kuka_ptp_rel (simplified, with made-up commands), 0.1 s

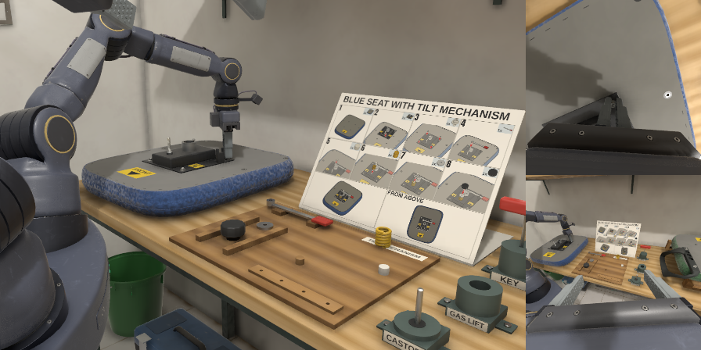R joints 28 -22 -22 100 44 95 80, 283 -345 415, 62 67 -41, 75 -66 5, 110. L joints 54 40 37 67 -42 73 -14, 476 537 89, 0 0 -100, 3 -100 0, 7. Torso joints 427. Base. Camera 248 -724 391, 24 93 -28, 97 -25 0

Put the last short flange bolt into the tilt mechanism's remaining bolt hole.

L: GRIP(22.5)
